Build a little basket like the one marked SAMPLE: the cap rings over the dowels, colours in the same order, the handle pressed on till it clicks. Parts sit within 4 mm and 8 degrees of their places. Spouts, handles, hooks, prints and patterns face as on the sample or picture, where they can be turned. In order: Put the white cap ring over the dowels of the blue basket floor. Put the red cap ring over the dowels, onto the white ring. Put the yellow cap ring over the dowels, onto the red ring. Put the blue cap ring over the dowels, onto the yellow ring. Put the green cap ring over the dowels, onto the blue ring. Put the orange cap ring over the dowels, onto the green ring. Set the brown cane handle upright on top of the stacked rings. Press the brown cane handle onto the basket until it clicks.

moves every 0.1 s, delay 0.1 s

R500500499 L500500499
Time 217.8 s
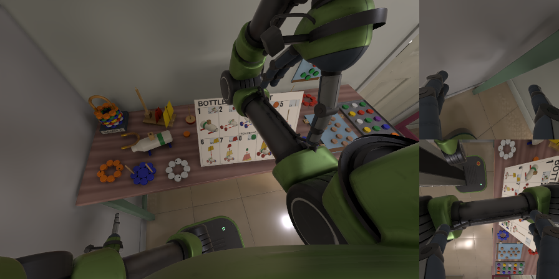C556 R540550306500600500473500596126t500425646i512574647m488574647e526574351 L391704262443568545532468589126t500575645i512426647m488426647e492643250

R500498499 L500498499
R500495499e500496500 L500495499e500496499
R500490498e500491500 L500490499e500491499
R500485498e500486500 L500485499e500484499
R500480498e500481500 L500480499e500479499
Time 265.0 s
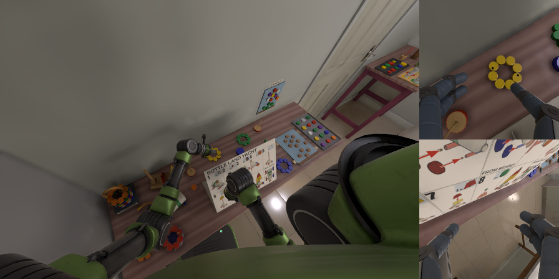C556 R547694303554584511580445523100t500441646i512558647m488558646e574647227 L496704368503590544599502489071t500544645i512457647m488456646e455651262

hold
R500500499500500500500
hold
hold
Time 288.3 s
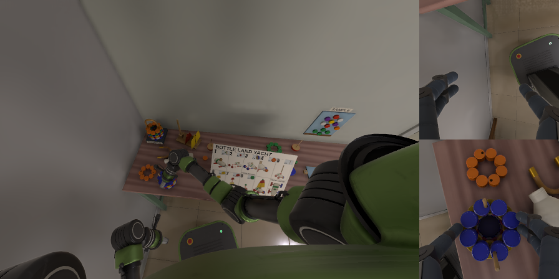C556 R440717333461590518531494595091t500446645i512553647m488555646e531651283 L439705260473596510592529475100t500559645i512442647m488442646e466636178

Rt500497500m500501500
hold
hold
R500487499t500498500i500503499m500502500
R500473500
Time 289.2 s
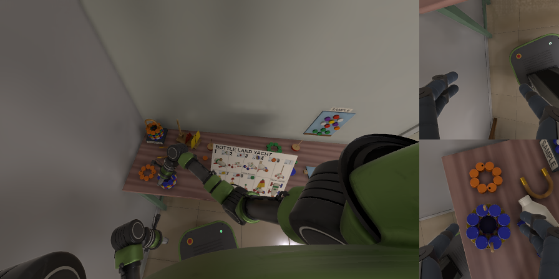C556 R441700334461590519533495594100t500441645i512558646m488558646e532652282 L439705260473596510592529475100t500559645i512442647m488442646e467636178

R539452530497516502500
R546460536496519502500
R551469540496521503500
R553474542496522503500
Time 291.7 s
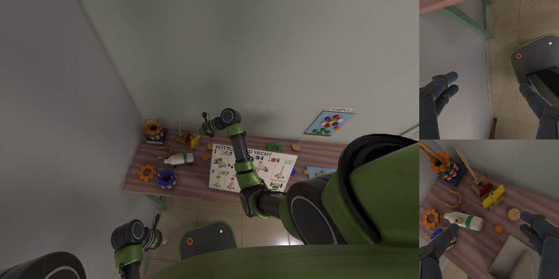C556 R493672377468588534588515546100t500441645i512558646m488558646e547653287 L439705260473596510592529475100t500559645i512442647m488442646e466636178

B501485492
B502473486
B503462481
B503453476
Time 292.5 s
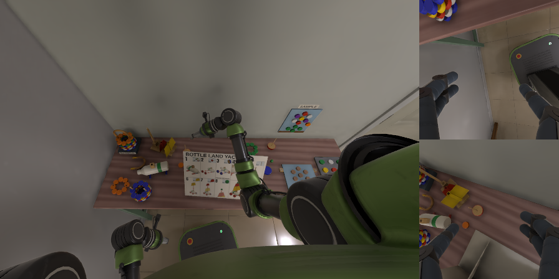C556 R493672377468588534588515546100t500441645i512558646m488558646e547653286 L439705260473596510592529475100t500559645i512442647m488442646e466636178

B503433465
B503435466
R501500499 B503439468
B503444471
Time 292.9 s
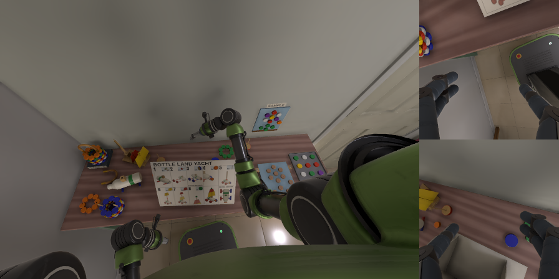C556 R493672376468588534588515546100t500441645i512558646m488558646e546653286 L439705260473596510592529475100t500559645i512442647m488442646e466636177

B503451474
B502460479
L497500498 B502470484
B501481490
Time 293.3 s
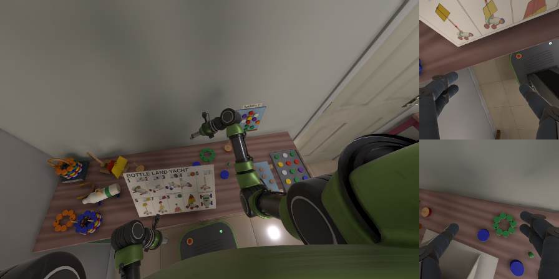C556 R492673376467588534588515546100t500441645i512558646m488558646e545653286 L438705260472596510592529475100t500559645i512442647m488442646e465636177

hold
hold
hold
R499507498501496499500 B500499500
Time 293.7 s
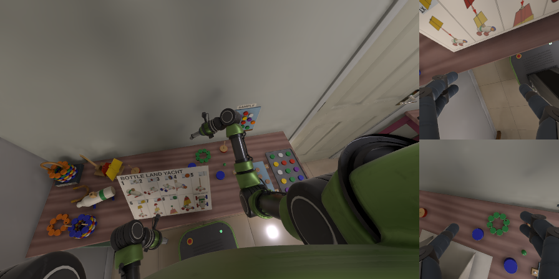C556 R492672377468588534588515546100t500441645i512558646m488558646e547653287 L439705260473596510592529475100t500559645i512442647m488442646e467636178

R502517498502492498500
R504530497503486496500
R504540496504482495500
R501547495504479494500
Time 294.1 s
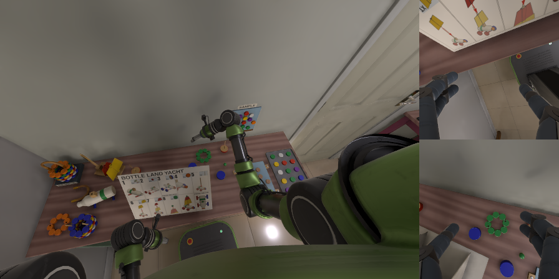C556 R493680376467589532582510556100t500441645i512558646m488558646e547653287 L439705260473596510592529475100t500559645i512442647m488442646e466636178

R499550494505478494500
R498554495505477494500
R499557496505478494500
R500560498504479495500
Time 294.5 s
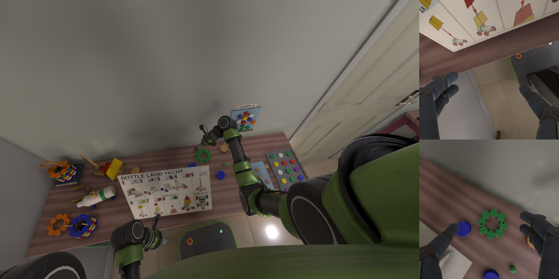C556 R493698375465589529566502575100t500441645i512558646m488558646e547652289 L439705260473596511592529475100t500559645i512442647m488442646e467636178

R501560499504481496500
R500551501503486497500
R500539500502490497500
R500522500
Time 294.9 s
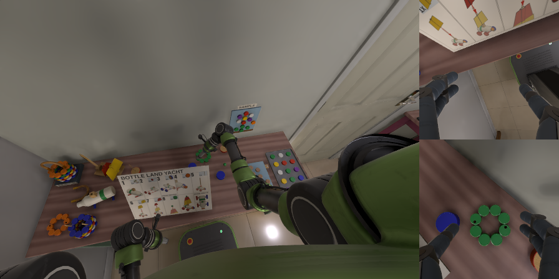C556 R493715375464590525551496586100t500441645i512558646m488558646e545650294 L439705260473596510592529475100t500559645i512442647m488442646e466636178

R500511499
hold
hold
hold
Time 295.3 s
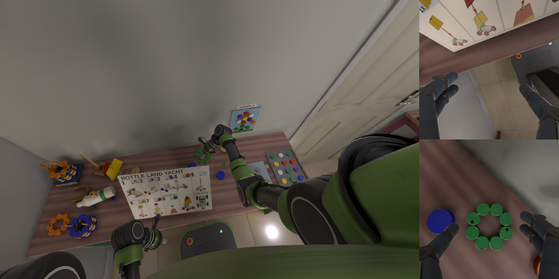C556 R493718375464590525549496587100t500441645i512558646m488558646e544650295 L439705260473596510592529475100t500559645i512442647m488442646e466636178

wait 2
R500509500501500501500
R499518500
R500524500
R500522500
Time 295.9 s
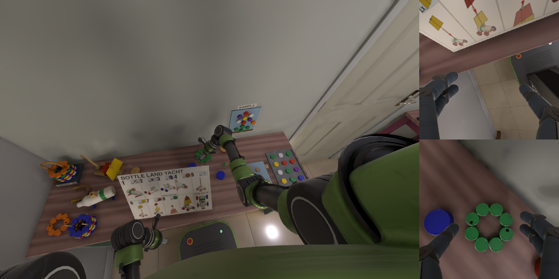C556 R492721375463590525550495587100t500441645i512558646m488558646e544649296 L439705260473596510592529475100t500559645i512442647m488442646e466636178

R500518499
R500513499
R500508499
hold
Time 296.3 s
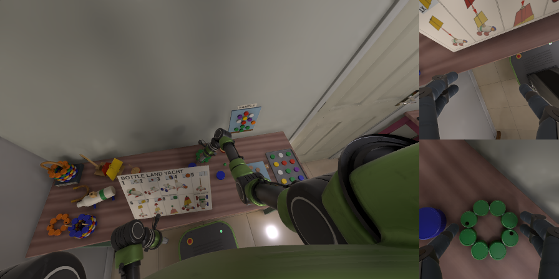C556 R492727375463589526550495587100t500441645i512558646m488558646e544649298 L439705260473596510592529475100t500559645i512442647m488442646e466636178

hold
Rt500505500i500495500m500495500
Rt500512500i500487500m500487500
Rt500513500i500487500
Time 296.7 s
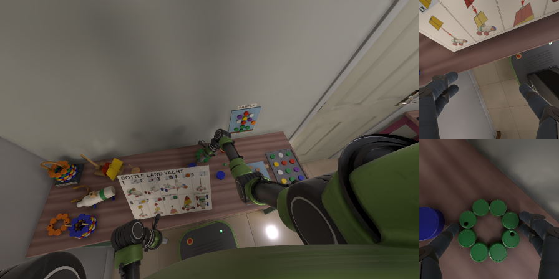C556 R492728376463589526550496587091t500445645i512553646m488554646e543649298 L439705260473596510592529475100t500559645i512442647m488442646e466636178

Rt500503500i500498500m500497500
Rt500506501i500497501m500495501
Rt500510501i500493501m500492501
Rm500491500
Rt500511500i500491500m500489500
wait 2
R501490499
R501479499499501500500
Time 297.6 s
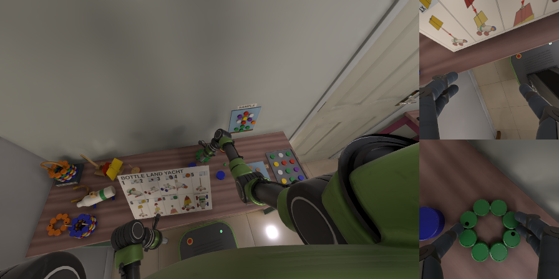C556 R492728376463589526550495587084t500449646i512549647m488551646e544649298 L439705260473596510592529475100t500559645i512442647m488442646e466636178

R502462499499506499500
R503452498498511498500
R504449496497516498500
R505450497496519497500
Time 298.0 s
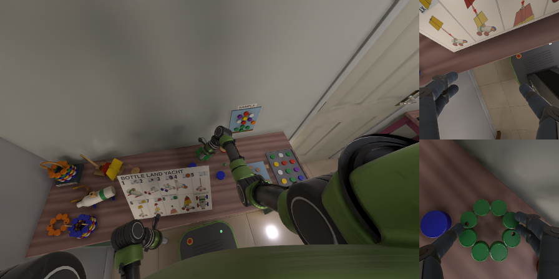C556 R493717375467590527556496583084t500449646i512549647m488551646e545651292 L439705260473596510592529475100t500559645i512442647m488442646e466636178

R505455498496521497500
R505458499497522497500
R505462499497523498500
R505463499498523498500
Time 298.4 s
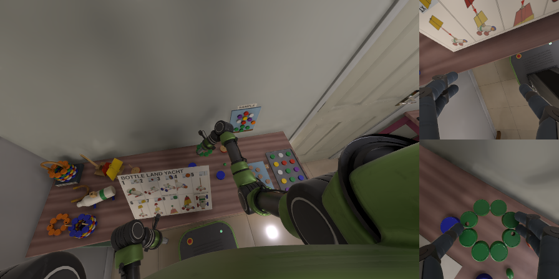C556 R495702375476592530573497568083t500449646i512549647m488551646e546653288 L439705260473596510592529475100t500559645i512442647m488442646e466636178

R505465499498523498500
R505466500499522498500
R505468500500522498500
R505471500500520499500
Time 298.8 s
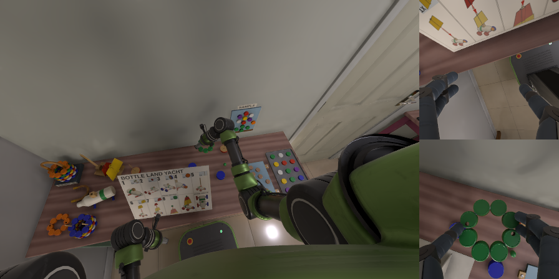C556 R496692375485594532586496550083t500449646i512549647m488551646e546653285 L439705260473596510592529475100t500559645i512442647m488442646e466636178

R504476500501517499500
R503482499501513500500
R502489499
hold
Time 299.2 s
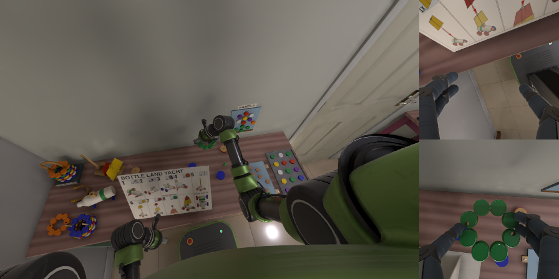C556 R498684376493593535595495531083t500449646i512549647m488551646e546654283 L439705260473596510592529475100t500559645i512442647m488442646e466636178

hold
hold
hold
B500502501
B500507505
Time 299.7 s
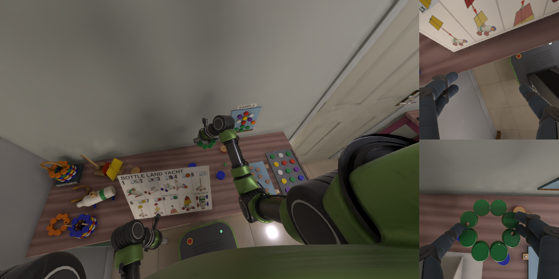C556 R498683376494593535596495529083t500449646i512549647m488551646e546654283 L439705260473596510592529475100t500559645i512442647m488442646e466636178

R500499499 B501515510
R498499499500500499500 B501524517
B501532522
B501539528
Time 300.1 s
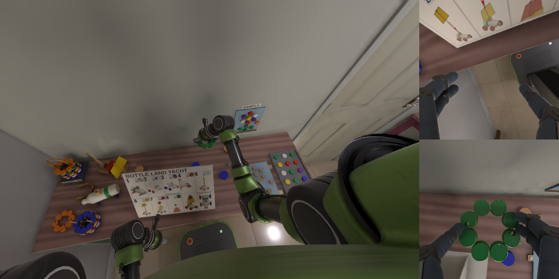C556 R497683375494593535596496529083t500449646i512549647m488551646e542654283 L438705260472596510592529475100t500559645i512442647m488442646e463636177

B501546533
B501552537
B500558541
B500562544
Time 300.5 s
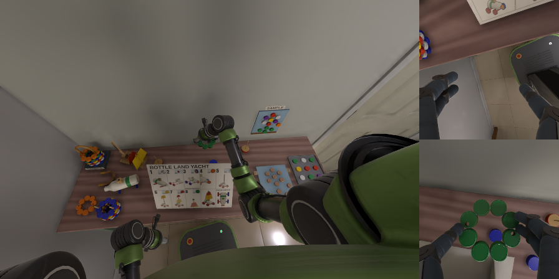C556 R498683376494594535596495529083t500449646i512549647m488551646e542654283 L439705260473596510592529475100t500559645i512442647m488442646e464636176

B500566547
B501568549
B500570551
B500571551
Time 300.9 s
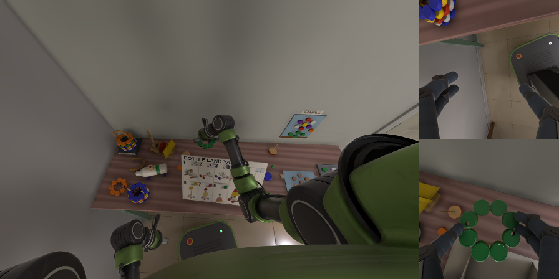C556 R498683376495594535596495529083t500449646i512549647m488551646e541654283 L439705260473596510592529475100t500559645i512442647m488442646e464636176

B500572551
B500571550
B500568549
R501499498 B500565547
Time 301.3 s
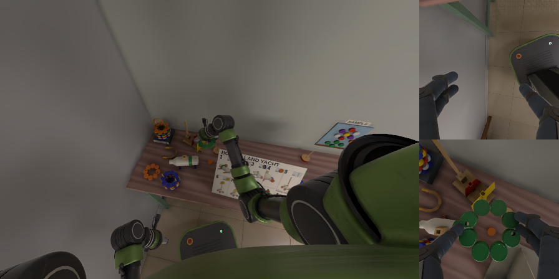C556 R499683375495594535596495529083t500449646i512549647m488551646e542654282 L439705260473596510592529475100t500559645i512442647m488442646e464636176

B501561544
B501556540
B501550536
B500544532
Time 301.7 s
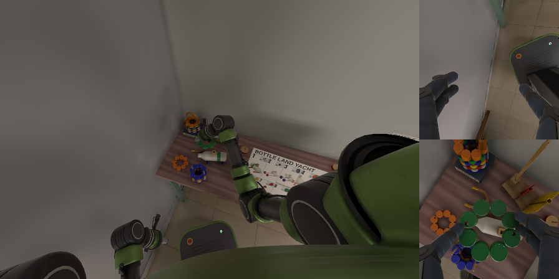C556 R499683376495593535596494529083t500449646i512549647m488551646e544654283 L440705260473596511592529475100t500559645i512442647m488442646e466636177

B501538527
B501530522
B501522516
B500514510
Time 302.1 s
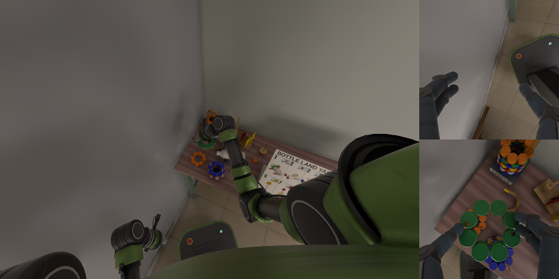C556 R499683376495593535596494529083t500449646i512549647m488551646e546654283 L440705261473596511592529475100t500559645i512442647m488442646e467636178

R503499500500500501500
hold
hold
hold
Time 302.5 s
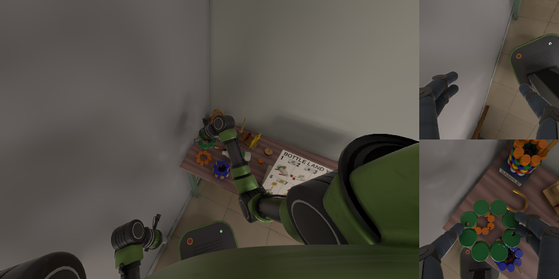C556 R499683376494593535596495529083t500449646i512549647m488551646e547654283 L439705260473596511592529475100t500559645i512442647m488442646e467636178

hold
hold
R505503496501504500500
R513508493501509500500
